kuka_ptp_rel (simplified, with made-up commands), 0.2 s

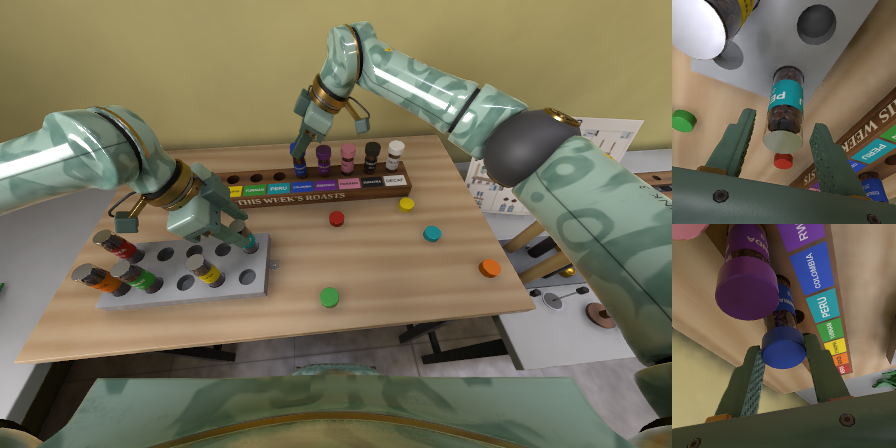R joints 92 5 -75 61 -112 85 122, 594 83 127, 4 52 -85, -100 8 0, 36. L joints 82 63 -73 135 113 -91 23, 389 178 100, 10 -33 -94, 96 27 1, 49. Torso joints 279. Base. Head 0 56. Camera 162 0 452, 56 0 -83, 0 -100 0

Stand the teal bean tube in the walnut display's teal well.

R: PTP_REL {A1 2.67, A2 -3.20, A3 -3.31, A4 -3.83, A5 -1.24, A6 3.29, A7 -0.67}
R: GRIP(24.4)
L: PTP_REL {A1 -1.39, A2 -0.08, A3 -0.40, A4 -0.30, A5 -1.73, A6 0.94, A7 -0.78}
L: GRIP(20.7)
